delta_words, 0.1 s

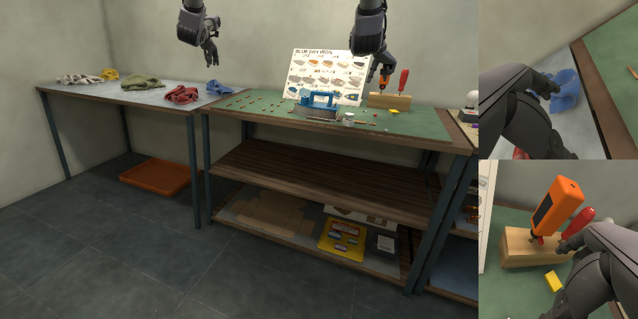R 652 194 1281, 0 100 1, 93 -1 38, 70, tips 15 -12 123, 26 103 125, 5 43 74, -11 40 66, -27 38 59. L -145 155 1519, 0 100 0, -27 0 -96, 96, tips 15 12 123, 26 -105 124, 5 -106 125, -16 -106 122, -40 -102 103. Base. Camera 1141, 0 43 90, 100 -1 0

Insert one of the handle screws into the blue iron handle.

R down 1 near 2 tipaway 0 open 1t500500500i500502500m500500500r500500500l500500500 L down 1 near 1 tipaway 0 B511503486
